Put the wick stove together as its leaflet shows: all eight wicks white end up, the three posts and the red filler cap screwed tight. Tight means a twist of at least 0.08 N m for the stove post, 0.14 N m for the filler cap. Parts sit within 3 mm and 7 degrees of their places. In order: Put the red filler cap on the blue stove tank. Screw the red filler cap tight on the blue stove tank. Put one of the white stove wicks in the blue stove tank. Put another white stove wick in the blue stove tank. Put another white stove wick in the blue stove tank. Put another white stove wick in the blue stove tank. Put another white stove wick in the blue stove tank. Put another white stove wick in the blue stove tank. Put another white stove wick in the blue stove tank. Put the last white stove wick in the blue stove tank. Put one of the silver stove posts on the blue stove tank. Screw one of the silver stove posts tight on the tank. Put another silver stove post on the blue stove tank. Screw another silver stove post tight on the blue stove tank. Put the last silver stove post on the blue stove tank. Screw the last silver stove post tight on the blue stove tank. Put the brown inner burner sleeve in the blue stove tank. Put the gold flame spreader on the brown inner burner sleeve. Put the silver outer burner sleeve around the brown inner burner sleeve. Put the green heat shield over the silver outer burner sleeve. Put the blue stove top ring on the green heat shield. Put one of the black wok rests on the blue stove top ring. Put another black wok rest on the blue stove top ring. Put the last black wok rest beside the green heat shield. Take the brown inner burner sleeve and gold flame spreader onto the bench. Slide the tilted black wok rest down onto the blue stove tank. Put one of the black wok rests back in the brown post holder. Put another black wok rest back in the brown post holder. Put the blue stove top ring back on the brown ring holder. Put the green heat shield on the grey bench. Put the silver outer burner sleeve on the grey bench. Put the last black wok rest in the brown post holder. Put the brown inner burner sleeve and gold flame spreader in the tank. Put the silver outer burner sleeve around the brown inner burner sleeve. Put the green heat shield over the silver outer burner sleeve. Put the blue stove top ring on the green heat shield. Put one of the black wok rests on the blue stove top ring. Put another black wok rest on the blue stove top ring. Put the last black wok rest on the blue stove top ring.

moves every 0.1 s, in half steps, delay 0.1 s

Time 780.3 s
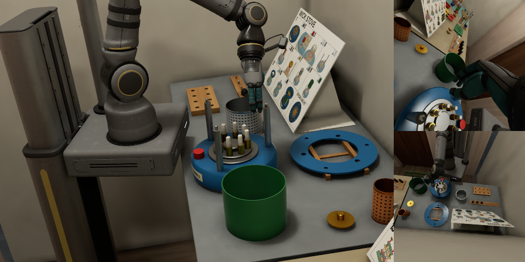C526 R524623535502600499478500403011t513525604i520550605m505549605e458540556

R429492553501534504500t500504500m500495500
R442498544501530504500t500504500i500496500m500495500
R460506533500522502500t500504500i500496500
R474512522500514502500t500504500i500496500
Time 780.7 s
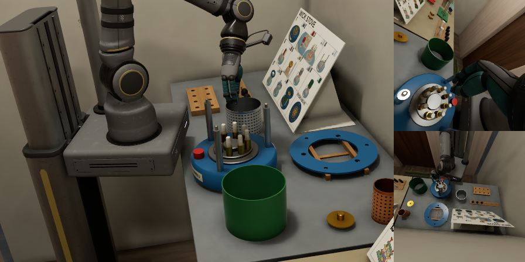C526 R511621544501600499458500409002t513530604i520546605m505543605e452539554

R486510511502508502500t500504500i500496500
R493508505t500505500
Rt500503500i500499500
R500502500500500500500t500506498i499497499m500497499
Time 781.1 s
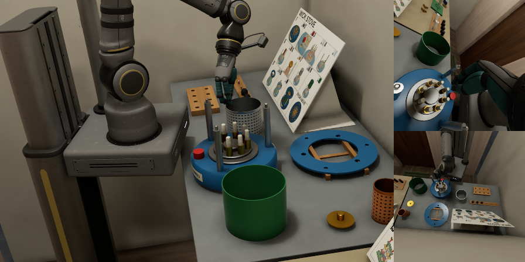C526 R509623546500600500454500411000t513534605i520543605m505542605e451539554

Rt501511496i498494498m499494497
Rm499495497
Rt500503499i500498499m500499499
hold
hold
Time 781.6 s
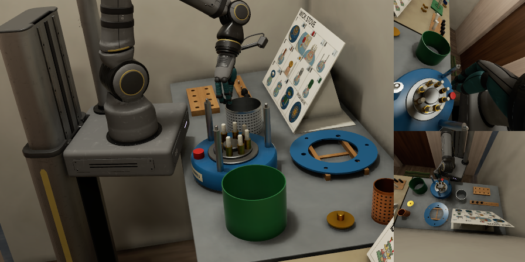C526 R508623546501600500454500411000t513536604i519542605m505541604e452539554

hold
hold
R502500498
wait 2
R514500487500494500500t500499500i500502501m500502501
R530500476500486500500t499484502i503516503m501517503
R547500462500478500500t500469502i501530502m501532502
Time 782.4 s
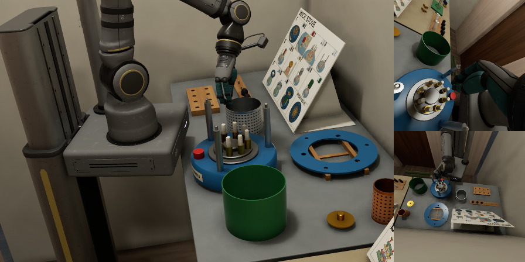C526 R509623546501600500454500411000t513535604i520543605m505542605e452539554

R560502453500472500500t500464500i500532500m500537499
R576502444500466500500t500473498i499525498
R587506436500460500500i498515498
R594512428500456500500
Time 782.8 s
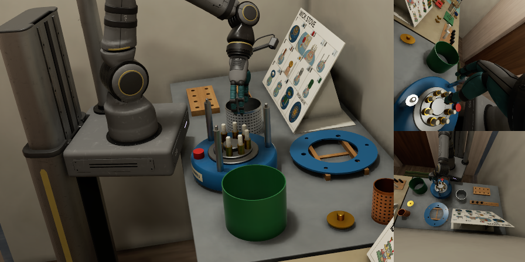C526 R519624538500600500469500405062t513502606i521575607m506578606e456539556

R597516425500452498500i499503499
R599522423500452498500
R599524425500452498500
R599526425500452498500
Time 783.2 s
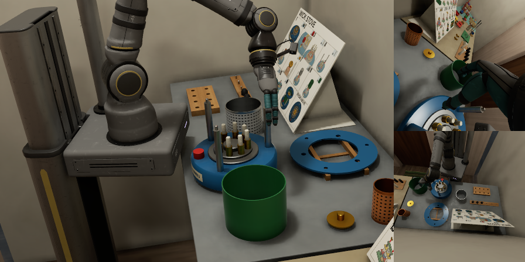C526 R536626526500600500496500400073t512496604i520582606m506582605e465542557

R599526425500452498500
R601528425500452498500
R601528423500452498500
R601528423500452498500
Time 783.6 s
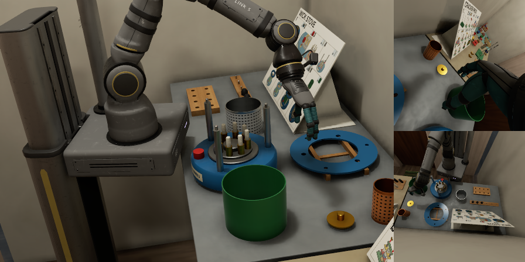C526 R553631513499600500524500403073t512496604i520582605m506582605e477547556

R599526423500452498500
R599526425502452498500
R599526425502452498500
R596526428501454496500
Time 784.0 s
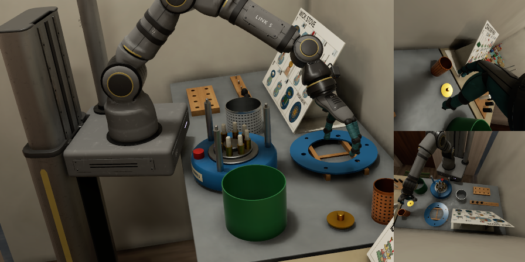C526 R570636500498600500551501414073t512496604i520582605m506582605e489556547

R591526433499458496500
R578524441499462496500
R565524450500468498500
R544524465502478498500
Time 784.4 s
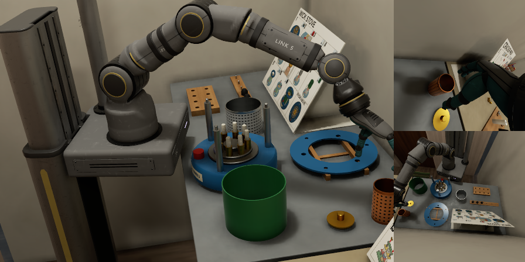C526 R587641488499600500572501430073t512496604i520582605m506582605e497570533

R526522478502488498500
R512516489502494498500
R507510496
R504506497500498498500
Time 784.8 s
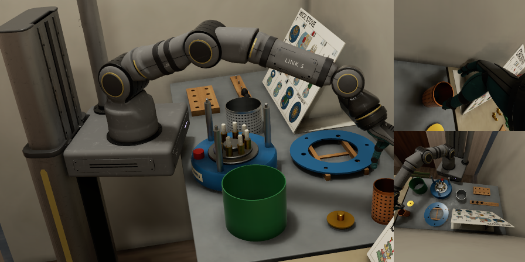C526 R593644483499600500579501438073t512496604i520582605m506582605e500580527

hold
hold
hold
hold
hold
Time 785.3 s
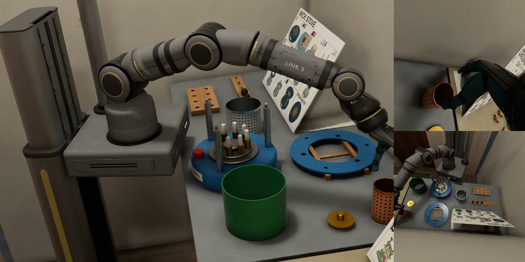C526 R593645483500600500579500439073t512496604i520582605m506582605e500580526

hold
R498498500
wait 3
R496508503
R491518506
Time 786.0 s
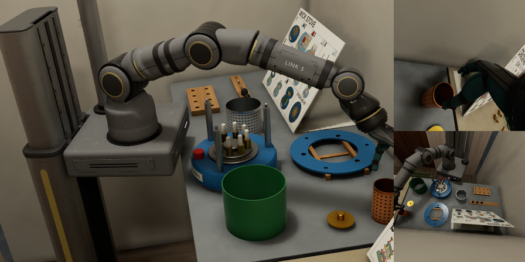C526 R593645483500600500579500439073t512496604i520582605m506582605e500580526

R487530509
R487536509
R491540508
R497538505t500504500i500497500m500497500
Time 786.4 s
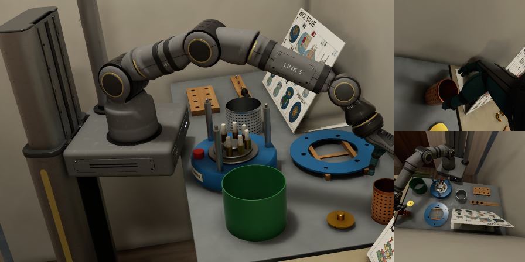C526 R591650484500600500579500439073t512496604i520582605m506582605e500579527

R498532500t500506500i500495500m500495500
R500524500i500495500m500495500
Rt500506500i500495500m500495500
R500506500t500506500i500495500m500495500
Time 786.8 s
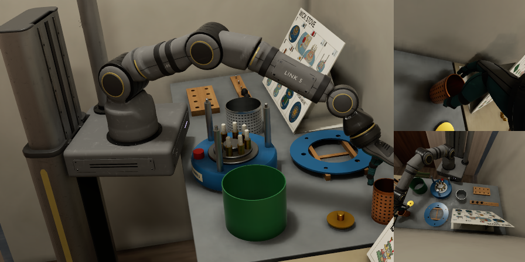C526 R591656485500600500579500439064t513501604i520578605m506578605e501581527

Rt500506500i500495500m500495500
Rt500505500i500495500m500495500
Rt500501500i500495500m500495500
Rt500501500i500499500m500499500
Rt500507500i500498500m500498500
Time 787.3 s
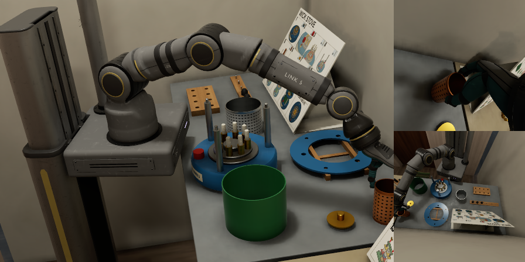C526 R591656485500600500579500439054t513505604i520571605m506572605e501581527

Rt501514500i500496500m500496500
Rt501517499i499494500m500494499
Rt501515499
Ri499493500m500492499
hold
Rt500514499
R500496500
R496484503
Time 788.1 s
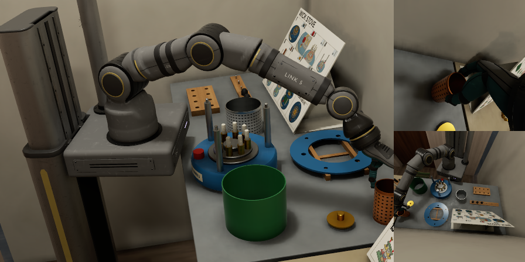C526 R591656485500600500579500439051t513508605i520572605m506572605e501581527

R493470505500502500500
R477460517500510500500
R459454531500518500500
R438452547500528500500
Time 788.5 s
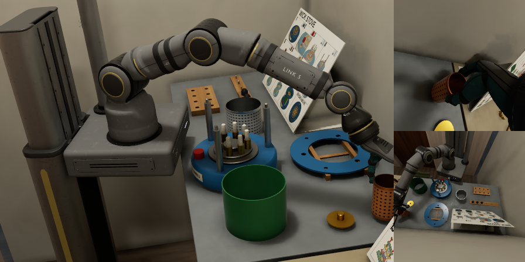C526 R589653486500600500578500438051t513507605i520571605m506572605e500577529

R422450559500534502500
R409452567500538502500
R404452570500542502500e446420586
R401454575500544502500e439430580
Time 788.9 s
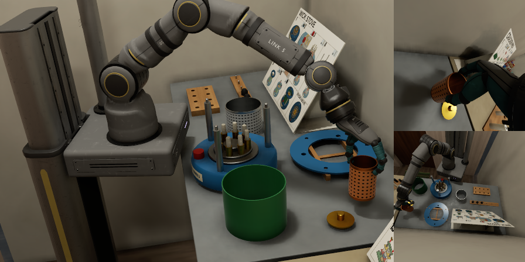C526 R577644495500600500565500424051t513508605i520571606m506572605e494562542

R399454575500544502500
R399456575500544502500
R399456575500544502500
R399456575498544502500
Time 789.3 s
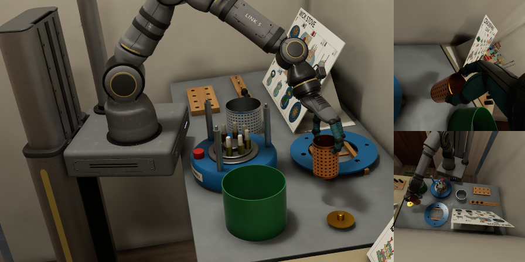C526 R560636509501600500543500410051t513508605i520571606m506572605e482550555

R399456575498544502500
R399456575498544502500
R401456575500546502500
R401458577501546504500
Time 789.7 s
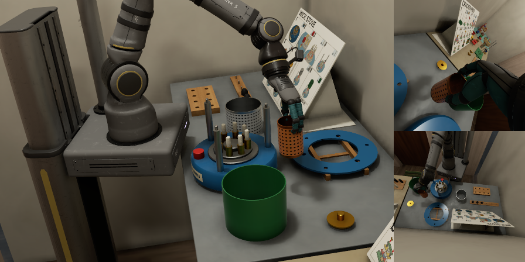C526 R542629522501600500518499402051t513508605i520571606m506572605e467542558

R401462577501544504500
R403470575501542504500
R408478570500540502500
R420488559500536502500
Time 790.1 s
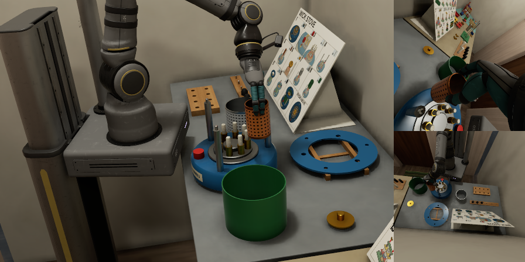C526 R524622536501600500492500400051t513508605i520571606m506572605e454539555

R435496550500530502500
R454504534501522504500
R472510522500514502500
R486510511
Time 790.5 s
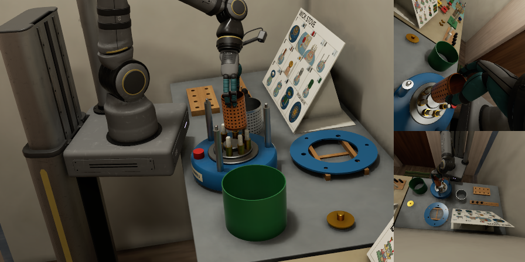C526 R512621545501600500473500404051t513508605i520571606m506572605e449538552

R493508505
R498502502500502502500
hold
hold
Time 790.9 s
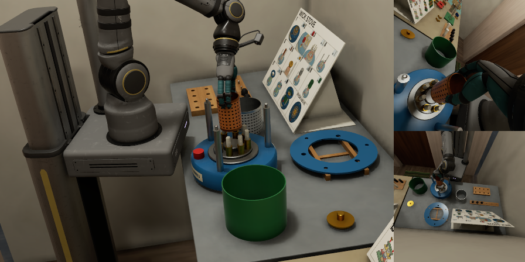C526 R509623547500600500470500405051t513508605i520571606m506572605e449538552

R500500498
R500500498
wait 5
R502500498
hold
hold
R501506496502500498500
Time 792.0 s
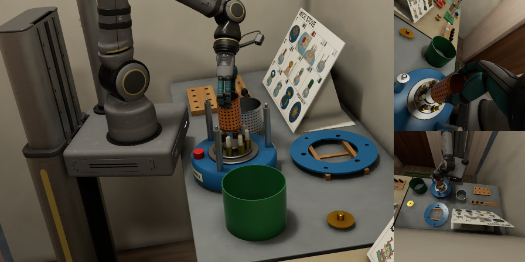C526 R509623547500600500469500405051t513508605i520571606m506572605e449538553

R499516494501500496500
R499528494
R499536496
R502544500
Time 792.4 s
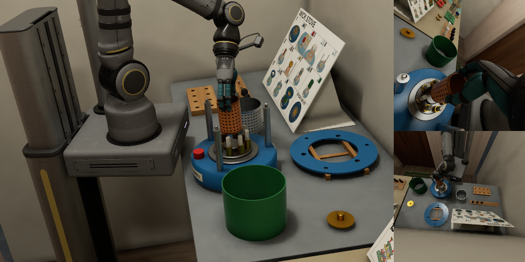C526 R509625546502600500469501405051t513508605i520571606m506572605e449538553

R502548500
R500546500
R500540498
R500530498
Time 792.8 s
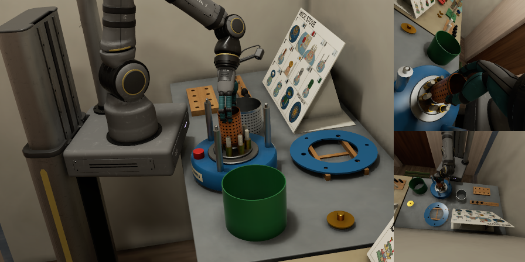C526 R509633546502600500469501405051t513508605i520571606m506572605e454539556

R502522498
R502514498
hold
R500500498
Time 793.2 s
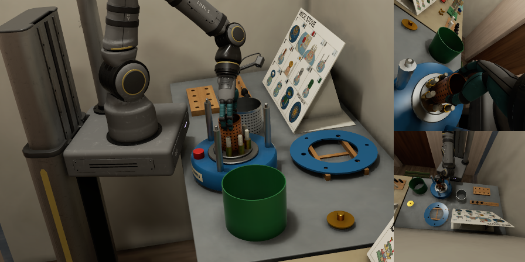C526 R510638546502600501469501405051t513507605i520571606m506572605e457540558

hold
R500500498
Rt501511499i500495499m499495499
Rt500504500i500498500m500498500
R502498498t500499500i500501500m500501500
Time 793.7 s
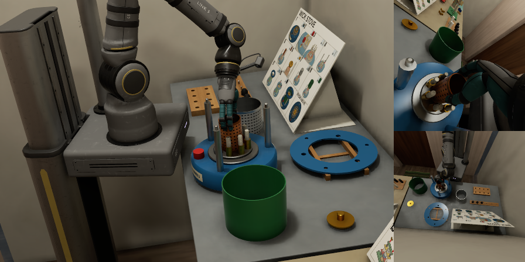C526 R509638546502600501469501405051t513507605i520570605m505572605e457540558

Rt500499500i500502500m500502500
Rt500499500i500502500m500502500
Rt500498500i500503500m500503500
Rt500494500i500506500m500505500
Rt500494500i500506500m500505500
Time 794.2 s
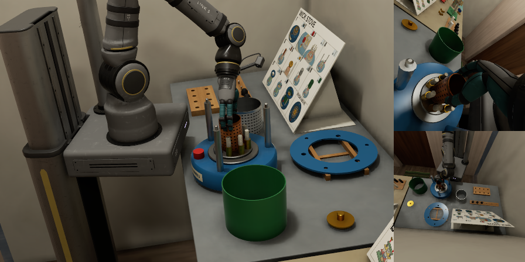C526 R510638546502600500469501405057t512504604i520574605m505575605e457540558

hold
Ri500502500
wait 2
R500482498
R502464498t500503500i500498500m500497500
